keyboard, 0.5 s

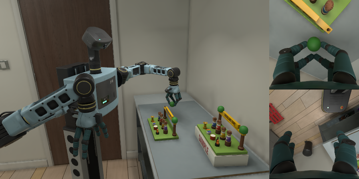R -171 382 579, 0 100 0, 41 0 91, 112, tips 19 -66 131, 19 66 131, -19 66 131, -19 -66 131. L 258 508 1237, 2 100 0, -67 1 74, 29, tips 18 22 130, 19 -23 131, -19 -7 126, -19 6 126. Base. Camera 652, -1 30 95, 100 5 0

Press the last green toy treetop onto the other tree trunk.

L> a37 f2 w7 q10 x15
